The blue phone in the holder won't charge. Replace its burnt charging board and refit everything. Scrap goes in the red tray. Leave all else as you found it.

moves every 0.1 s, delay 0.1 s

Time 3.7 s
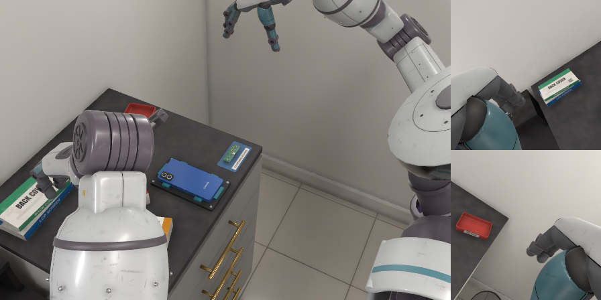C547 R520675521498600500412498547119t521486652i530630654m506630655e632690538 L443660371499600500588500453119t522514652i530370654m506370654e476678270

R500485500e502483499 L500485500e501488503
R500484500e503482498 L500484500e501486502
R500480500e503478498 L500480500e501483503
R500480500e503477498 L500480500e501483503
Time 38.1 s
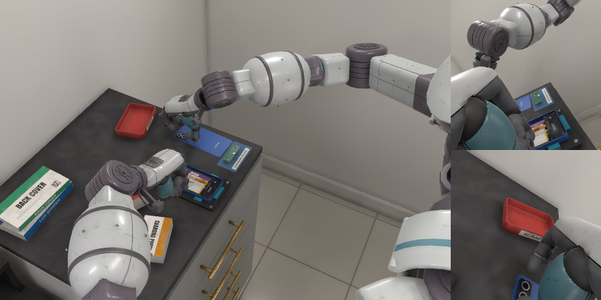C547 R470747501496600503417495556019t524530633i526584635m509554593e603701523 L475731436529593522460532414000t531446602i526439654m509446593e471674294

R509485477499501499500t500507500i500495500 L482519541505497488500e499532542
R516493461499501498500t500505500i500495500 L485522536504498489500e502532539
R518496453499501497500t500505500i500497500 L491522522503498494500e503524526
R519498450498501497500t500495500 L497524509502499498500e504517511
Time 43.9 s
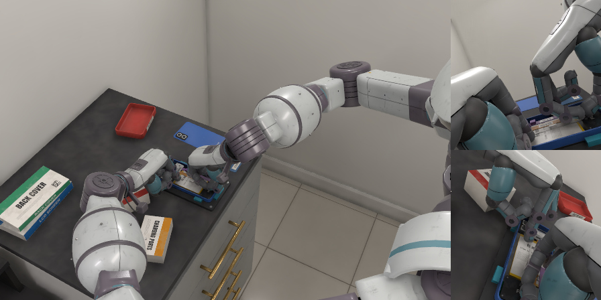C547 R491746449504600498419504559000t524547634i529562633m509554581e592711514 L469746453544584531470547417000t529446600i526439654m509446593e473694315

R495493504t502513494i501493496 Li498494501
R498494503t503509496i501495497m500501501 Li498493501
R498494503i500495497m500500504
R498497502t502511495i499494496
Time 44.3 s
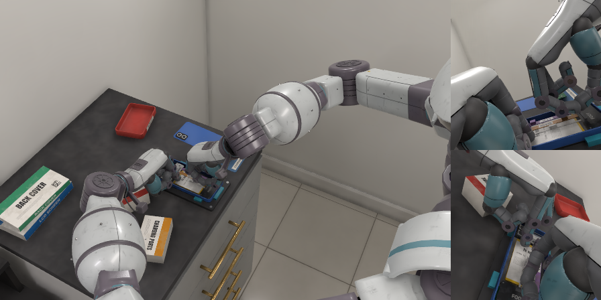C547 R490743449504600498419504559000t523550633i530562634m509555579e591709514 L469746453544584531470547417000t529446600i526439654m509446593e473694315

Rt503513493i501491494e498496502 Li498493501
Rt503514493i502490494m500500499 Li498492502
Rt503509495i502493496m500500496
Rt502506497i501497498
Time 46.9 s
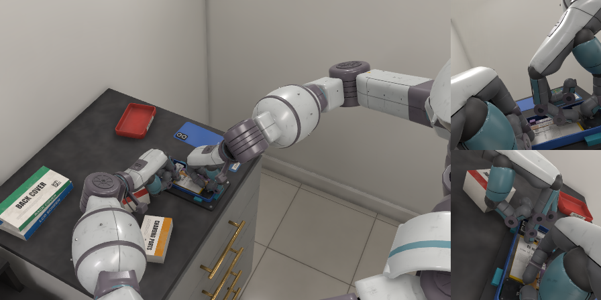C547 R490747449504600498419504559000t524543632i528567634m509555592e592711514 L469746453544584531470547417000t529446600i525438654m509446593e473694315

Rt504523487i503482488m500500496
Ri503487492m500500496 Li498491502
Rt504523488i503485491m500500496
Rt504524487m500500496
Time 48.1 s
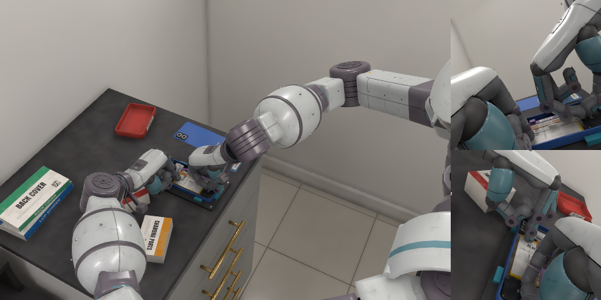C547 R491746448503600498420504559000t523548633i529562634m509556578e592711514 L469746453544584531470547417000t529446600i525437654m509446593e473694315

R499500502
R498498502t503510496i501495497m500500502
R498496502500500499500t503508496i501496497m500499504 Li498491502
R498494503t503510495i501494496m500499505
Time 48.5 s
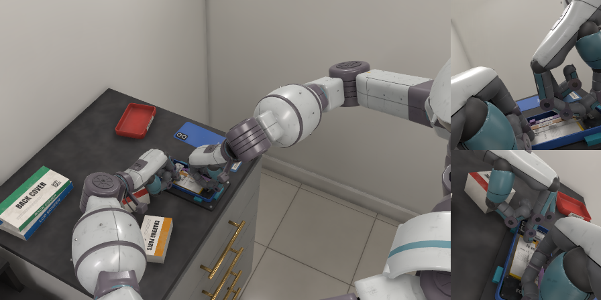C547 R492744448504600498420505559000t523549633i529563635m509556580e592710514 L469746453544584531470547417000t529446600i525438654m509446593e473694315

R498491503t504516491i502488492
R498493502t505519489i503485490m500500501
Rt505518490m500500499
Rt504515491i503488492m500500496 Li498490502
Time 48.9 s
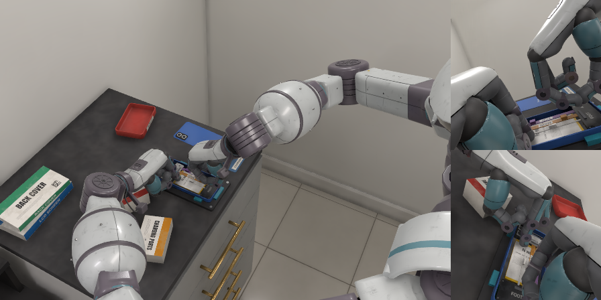C547 R492741448504600498420504559000t522550633i528563635m509555583e591709514 L469746453544584531470547417000t529446600i525438654m509446593e473694315

R498503503t503511494i502492495
Rt503508495i502495496m500500497
Rt502505496i501497497m500501497
Rt502502498i500500499m500501497
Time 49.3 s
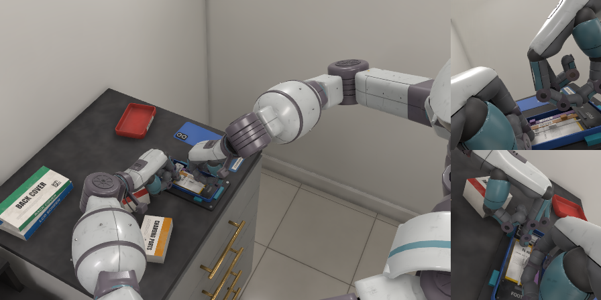C547 R492741448504600498420505559000t523550633i530563634m509555579e591709514 L469746453544584531470547417000t529446600i525438654m509446593e473694315

R498503503t501499499i499502501m500501497
Ri500502501m500500501
R498503503t501499500m500499504
Rt501500500m500499506
Rt501506497i500495497m500499506
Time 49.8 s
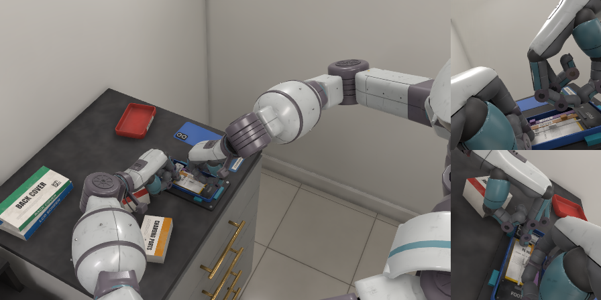C547 R492741448504600498420505559000t523548632i529566635m509555579e591709514 L469746453544584531470547417000t529446600i525438654m509446593e473694315

R498504503t501509496i501493496
R498507503t501503498i500498498m500500505
R498510503t500494500i499507501m500500507e502500501
R498511503t500489501i498512502m500500507
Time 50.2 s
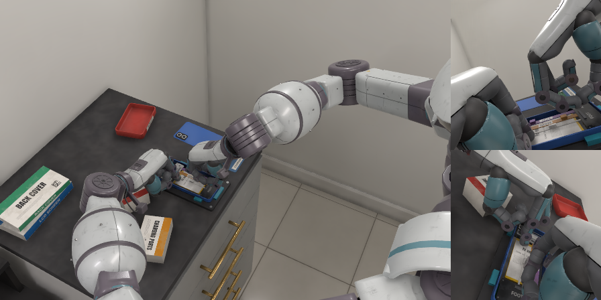C547 R492743448505600498420505559000t523550631i530565634m509555586e591709514 L469746453544584531470547417000t529446600i525438654m509446593e473694315

R498511503m500500506
R498511503t500495501i498505501
R498508503t500499501
R498505503t500501501i499499500
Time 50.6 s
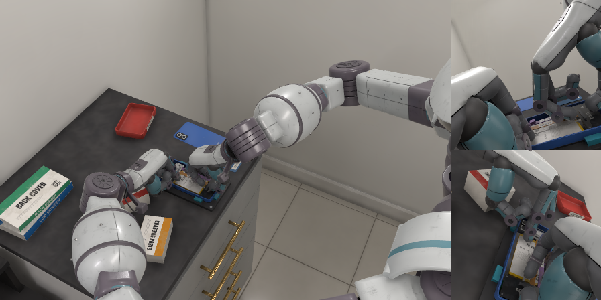C547 R492746448505600498420505559005t523540632i528576636m509554593e592710514 L469746453544584531470547417000t529446600i525437654m509446593e473694315

hold
Ri500499500
Rt501501500i500498500
Rt501502500i500498500
Rt500504500i500495500
Rt500505500i500495500
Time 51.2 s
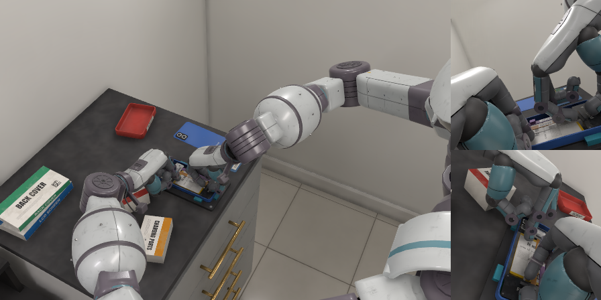C547 R492746448504600498420505559001t524543634i527573636m509554593e592711514 L469746453544584531470547417000t529446600i525437654m509446593e473694315

Rt500504500i500495500
Rt500504500i500499500
Rt500504500i500500499
Rt500504500i500500499
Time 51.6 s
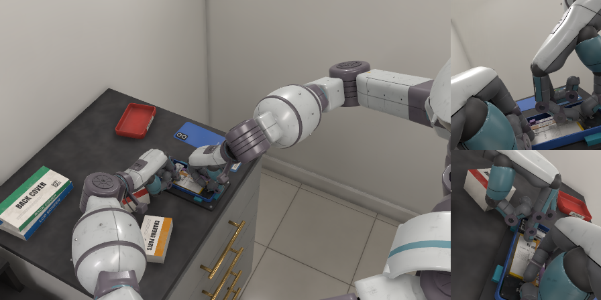C547 R491746448504600498420504559000t524548634i527571636m509554593e592711514 L469746453544584531470547417000t529446600i525437654m509446593e473694315

Rt500500499i500498499
Rt501505496i502492496m500500498
Rt502512492i503485492m500499496
Rt503519489i504480488
Rt503518489m500500496
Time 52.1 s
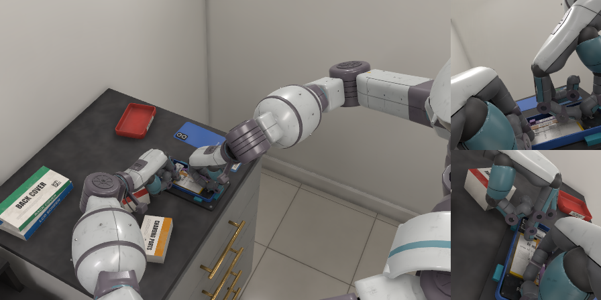C547 R492746448504600498420504559000t524549633i528568634m509554590e592711514 L469746453544584531470547417000t529446600i525438654m509446593e473694315

R498500503t503518490i503484491m500500496
R498497503t503515491i503485492m500500496
R498495503t502513492i502487493m500500496
R498492503t503516490i503485491m500500496
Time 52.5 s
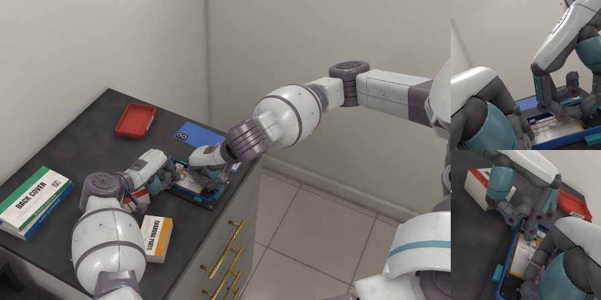C547 R491745448505600498420505559000t524549634i527568635m509554585e592710514 L469746453544584531470547417000t529446600i525437654m509446593e473694315

R499491502t503514491i503488492m500500496
R498493502t502510494i502491495m500500496
R497497502t500508495i499493496m500500497
Rm500501498
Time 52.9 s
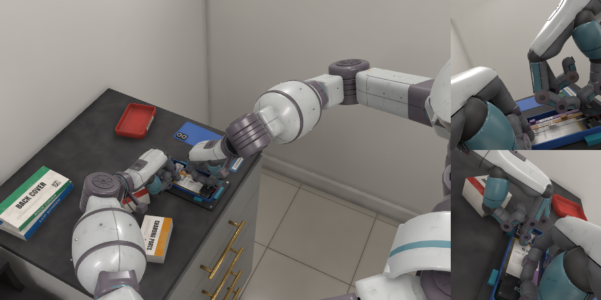C547 R492741448504600498420504559000t523549634i529567635m509554580e591709514 L469746453544584531470547417000t529446600i525437654m509446593e473694315

Rt503508495m500502498 Li497490502
hold
R498502503
R498501503i501495497
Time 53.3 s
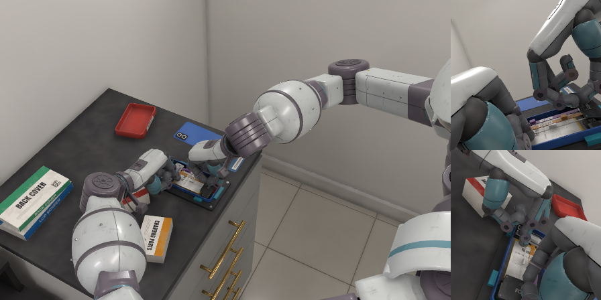C547 R492741448504600498420505559000t523548634i528567634m509556578e591709514 L469746453544584531470547417000t529446600i525437654m509446593e473694315

R498500507
R499501517e509493508
R499502529t503508495
R500502540
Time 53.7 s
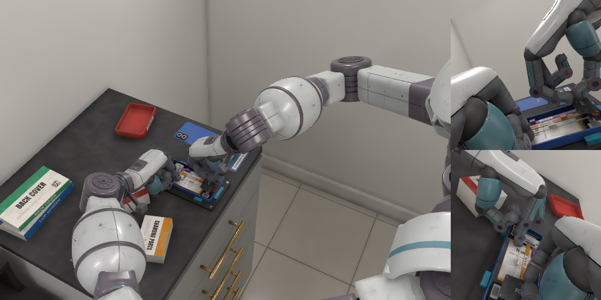C547 R492740454505600498420505559000t523548634i528567634m509556578e595707517 L469746453544584531470547417000t529445600i525437654m509446593e473694315

R500503546
R500503549e529487516
R500503549e528486515
R500502548i501496498e527487513
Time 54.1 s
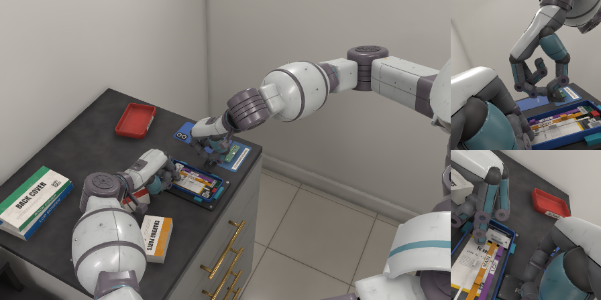C547 R493740474505600498420505559000t523548634i528567634m509556578e607701524 L469746453544584531470547417000t529445600i525437654m509446593e473694314

R500504548t504509494i501495497e526489511
R500505546t504508495i501495498
R500509540t503508495
R499517525t503509495
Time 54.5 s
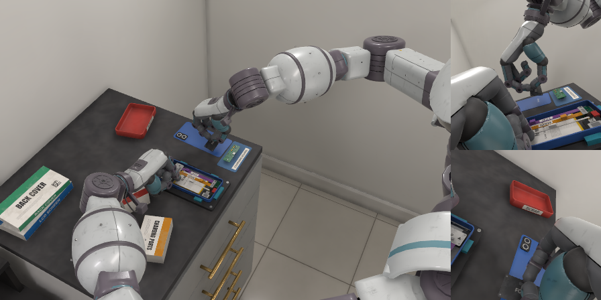C547 R494741491505600498420505559000t524548633i528567634m509556578e615698527 L469746453544584531470547417000t529445600i525437654m509446593e473694314

R499523511
R498520504
R498515503t503508495
R498511502
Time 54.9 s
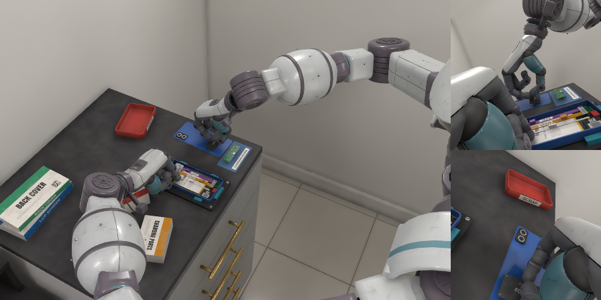C547 R494749495505600498420505559000t524548634i528567634m509556578e619700527 L469746453544584531470547417000t529445600i525437654m509446593e473694315

R498509502
hold
hold
hold
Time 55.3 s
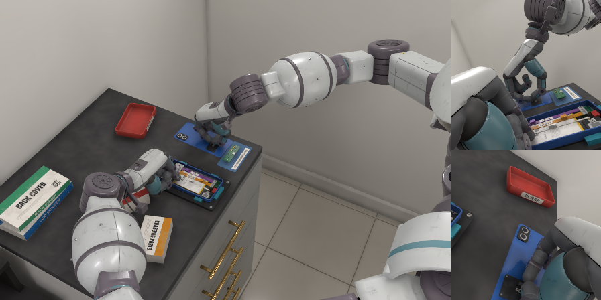C547 R494750495504600498420505559000t524548633i528567635m509556578e619701527 L469746453544584531470547417000t529445600i525437654m509446593e473694315

Rt502505497i500497498
Rt500501500i500499500
Rt500499500i500501500
hold
Rt500498500i500502500
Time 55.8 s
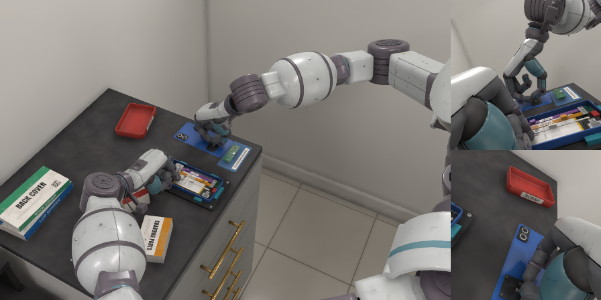C547 R494750495504600498420505559000t524548634i528567635m509556578e619701527 L469746453544584531470547417000t529445600i525437654m509446593e473694315

Rt500496500i499505501m500499506
Rt500495500i499505501m500497509
Rm500499510
Rm500500508
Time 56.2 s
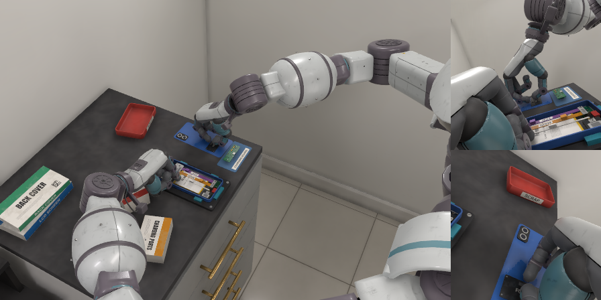C547 R494750495504600498420505559000t524544634i527573636m509554585e619701527 L469746453544584531470547417000t529445600i525437654m509446593e473694315

Ri500501500m500501506
Li498490502
hold
Rt501500500
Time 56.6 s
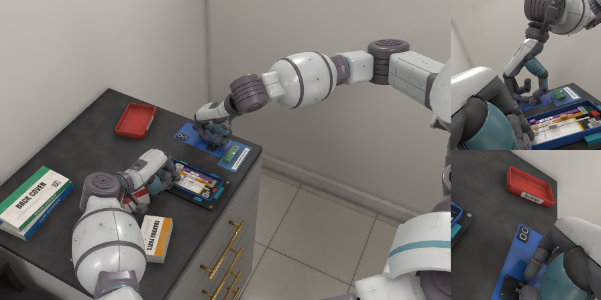C547 R494750495504600498420505559002t524542633i527574636m509555592e619701527 L469746453544584531470547417000t529445600i525437654m509446593e473694315

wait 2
R497488501t500499500i500501500e496493502 L504512504
R494475497500500500500e491489503 L504501504
R486477485501500501500e480496498 L505487503500499501500
R479490471502500502500e470506491 L507475499505499501500i497489502
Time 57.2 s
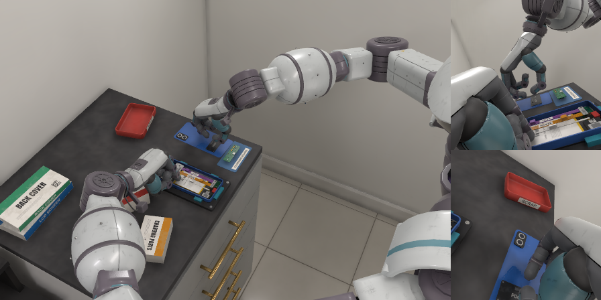C547 R493744494504600498420504559002t524542633i527574636m509555592e618698527 L469745453544585530470546416000t529445600i525438654m509446593e472693314

R475497462502500503500e464511486 L508480490513498503500i500501500
R473500460503500503500e463512484 L510497484520497504500i501506498
R473502460503500503500e462513482 L508516486516497503500i501506498e521541473
R473502462502500503500e464511481 L504523493509498501500e518538488
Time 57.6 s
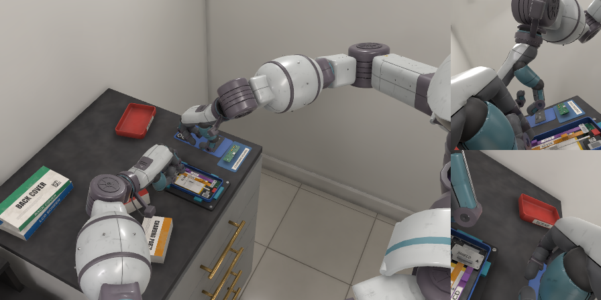C547 R481741478500600502420499559003t524541633i527575636m509555592e599703520 L473739450538579548470560426000t529445600i526439654m509446593e477701301

R476503467502500503500e467510482 L502524500e512526499
R480505472502500503500e473509483 L502521503501500500500
R488507483 L502517504
R496508493 L503521503
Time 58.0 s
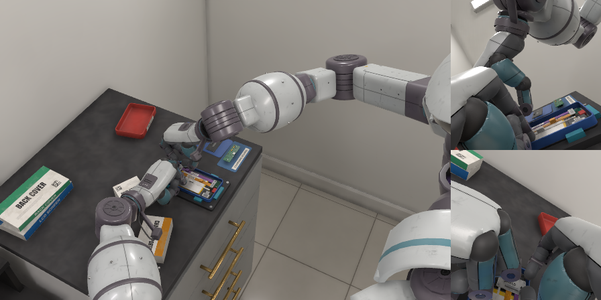C547 R471742464495600505420493559003t524541633i527575636m509555592e587707513 L473746450537576553470564429000t529446600i526441653m509446593e481708301

R499508499 L502521504i500499500
L502521504i500499500
R498504503
hold
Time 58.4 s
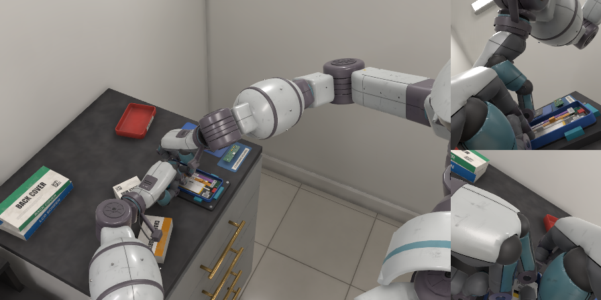C547 R471744463495600505420493559003t524541633i527575636m509555592e587708513 L473746450537575554470565430000t529446600i526439654m509446593e481709302

hold
R498505503
R498509504
R498511504500500500500 Li500501500
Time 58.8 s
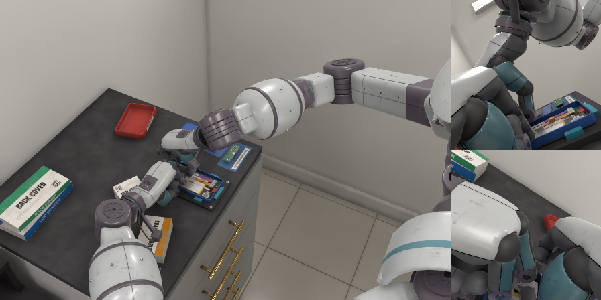C547 R471745463495600505420493559003t524541633i527575636m509555592e588708513 L473746450537575554470565430000t529446600i526439654m509446593e481709302

R498509503
Li500502499
Li500503499
Ri499500500 Li500504499
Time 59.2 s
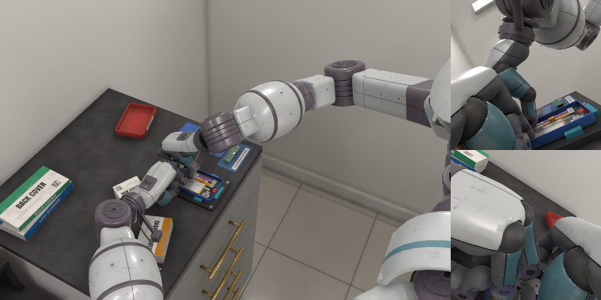C547 R471747463495600505420492559003t524541633i527575635m509555592e588709513 L473746450538575554470565430000t529445600i525438654m509446593e481709302

hold
Rt500502500i500499500 Li500504498
Rt500505500i500496500 Li501505498
hold
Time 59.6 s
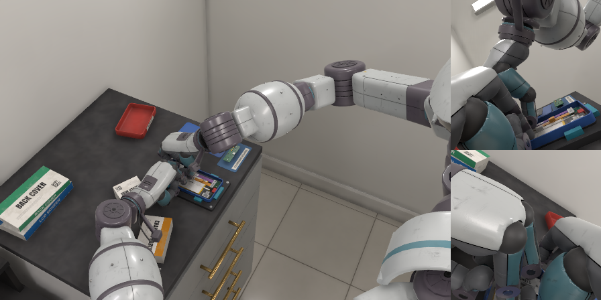C547 R471747463495600505420492559000t524543633i527574635m509555592e588709513 L473746450537575554470565430000t529445600i525437654m509446593e481709302

Rt500504500i500496501
Rt500504500i500496501 Li501506498
Rt500499500i500495501 Li501507498
Ri501495500
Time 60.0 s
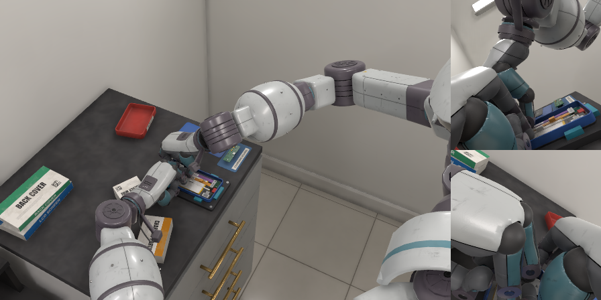C547 R471746463494600505420492559000t524546634i527569636m509555592e588709513 L473746450537575554470565430000t529445600i525437654m509446593e481710302

Rt501504497i501497498 Li501508497
Rt502513494i502490494m500500497 Li501508497
Rt503520490i503485490m500499496 Li501508497
Rt503519490i504483489 Li501507498
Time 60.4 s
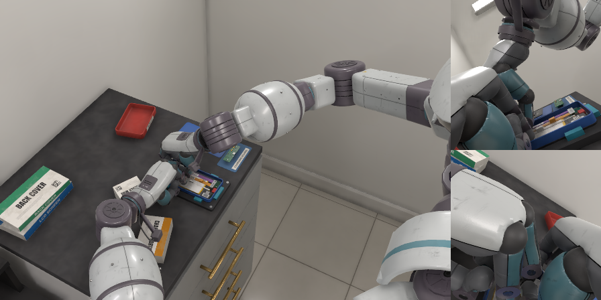C547 R471747463495600505420492559000t524549632i528567635m509555591e588709513 L473746450538575554470565430000t529445600i526439654m509446593e481709302

Rm500500496
Rt503519489i504482488m500500496 Li501509497
Rm500500496
Rm500500496
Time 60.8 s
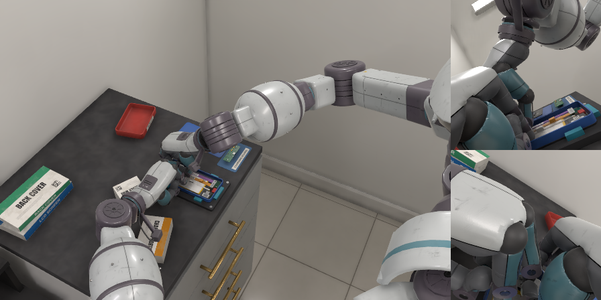C547 R471747463495600505420492559000t524549633i528567635m509554586e588709513 L473746450537575554470565430000t529445600i526439654m509446593e481709302

Li501509497
R499502502m500500496
R499499502
R498496502
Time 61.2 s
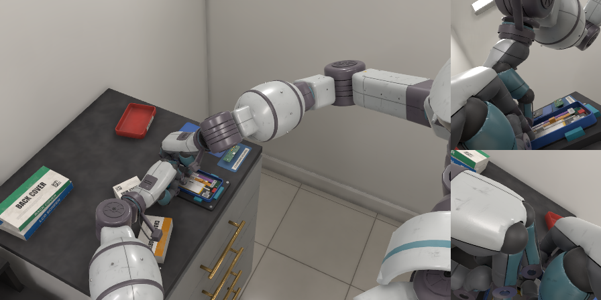C547 R471746463495600505420493559000t524550633i528567636m509554581e588709513 L473746450538575554470565430000t529446600i526440654m509446593e481709302

R498493502i504481487m500501498
R498489502t503520488i504480487
R499492502 Li501509497
R498496502
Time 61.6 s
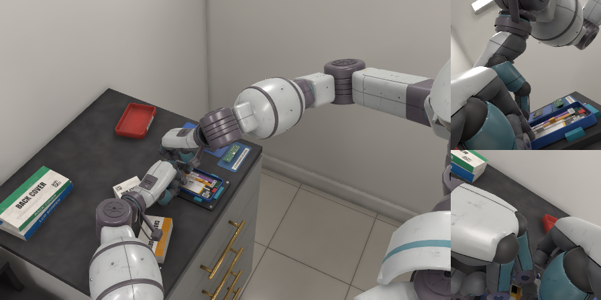C547 R471742463495600505420493559000t524550633i528567636m509555579e587708513 L473746450537575554470565430000t529446600i526440654m509446593e481709302

hold
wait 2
Li502510496
R499503506e503496504
R503502514t503518488i504481487m500501500
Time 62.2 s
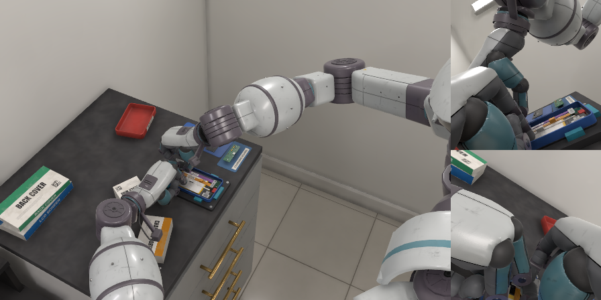C547 R471742463495600505420493559000t524550634i528567636m509555579e588707514 L473746450537575554470565430000t529445600i526440654m509446593e481709302

R507502524t503518489 L503521504i502511496
R511503531i504482488 Li502512495
R513503538e529491516
R513502540t503517489e531489517 Li501511496
